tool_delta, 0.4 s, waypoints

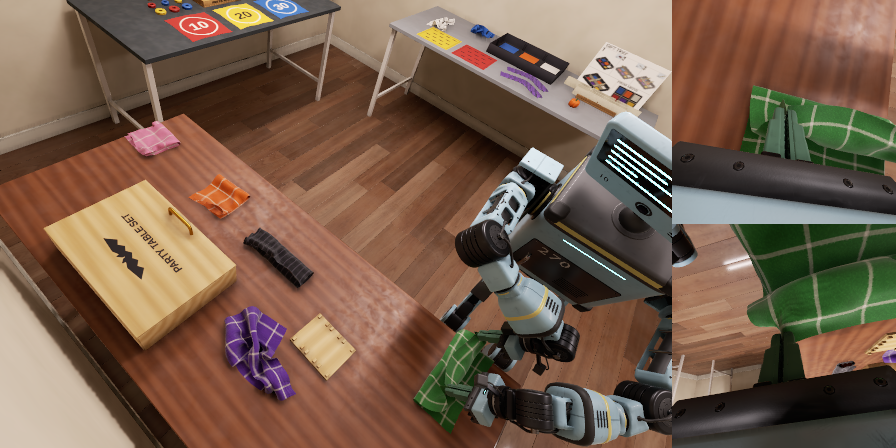R 608 916 405, -43 82 37, -65 0 -76, 2. L 476 915 250, -43 83 36, 64 0 77, 2. Base. Camera 1005, 15 76 63, 98 -19 0

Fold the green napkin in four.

R524501504500492500499 L475499504500508500502 B500500500
